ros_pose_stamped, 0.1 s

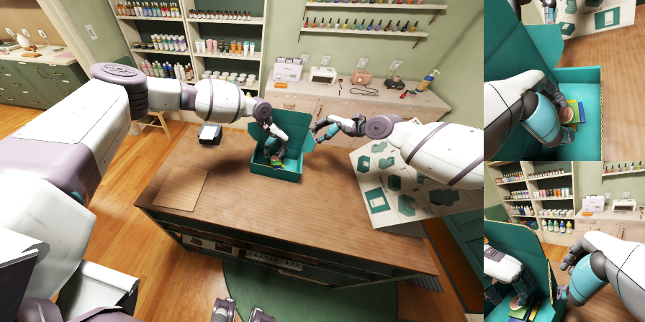R 748 -157 178, -7 61 -79, 99 16 4, 33, tips 20 33 152, 30 86 154, 6 86 154. L 683 5 81, -23 7 -97, -49 86 18, 44, tips 22 -25 153, 29 -91 155, 5 -89 154. Base. Head 14 49. Camera 109 19 661, 64 16 -75, 25 -97 0
right_pose: {position: {x: 0.7478, y: -0.1572, z: 0.1776}, orientation: {x: -0.608, y: -0.725, z: -0.223, w: 0.234}}
right_gripper: {position: 0.0328}
right_thumb: {thumb_x: 0.0202, thumb_y: 0.0329, thumb_z: 0.1524}
right_index: {index_x: 0.0301, index_y: 0.0861, index_z: 0.1544}
right_middle: {middle_x: 0.0060, middle_y: 0.0861, middle_z: 0.1543}
left_pose: {position: {x: 0.6830, y: 0.0052, z: 0.0813}, orientation: {x: 0.260, y: -0.958, z: -0.065, w: 0.101}}
left_gripper: {position: 0.0442}
left_thumb: {thumb_x: 0.0218, thumb_y: -0.0254, thumb_z: 0.1533}
left_index: {index_x: 0.0294, index_y: -0.0910, index_z: 0.1548}
left_middle: {middle_x: 0.0055, middle_y: -0.0891, middle_z: 0.1540}
base: {forward: 0.0000, left: 0.0000, turn_left: 0.000}
head: {pan: 0.251, tilt: 0.848}

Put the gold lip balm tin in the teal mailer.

right_pose: {position: {x: 0.7440, y: -0.1386, z: 0.1766}, orientation: {x: -0.610, y: -0.723, z: -0.221, w: 0.236}}
right_gripper: {position: 0.0361}
right_thumb: {thumb_x: 0.0215, thumb_y: 0.0301, thumb_z: 0.1535}
right_index: {index_x: 0.0302, index_y: 0.0853, index_z: 0.1547}
right_middle: {middle_x: 0.0060, middle_y: 0.0846, middle_z: 0.1543}
left_pose: {position: {x: 0.6825, y: 0.0057, z: 0.0734}, orientation: {x: 0.258, y: -0.957, z: -0.072, w: 0.110}}
left_gripper: {position: 0.0515}
left_thumb: {thumb_x: 0.0218, thumb_y: -0.0250, thumb_z: 0.1532}
left_middle: {middle_x: 0.0057, middle_y: -0.1050, middle_z: 0.1580}
base: {forward: 0.0002, left: 0.0000, turn_left: 0.000}
head: {pan: 0.249, tilt: 0.846}
